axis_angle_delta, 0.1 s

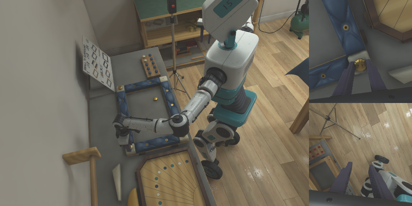R 332 -307 178, 0 0 -100, -98 -19 0, 44. L 342 650 60, 1 0 -100, -54 84 -1, 31. Base. Camera -253 1059 1242, 42 -49 -76, -83 -55 -10

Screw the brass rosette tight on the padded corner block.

right position: 0.0 0.0 0.0
left position: -0.3 0.1 0.0; rotation: 0.16 0.87 -0.47 0.8; gripper: 4.1
base: 0.0 0.0 0.0
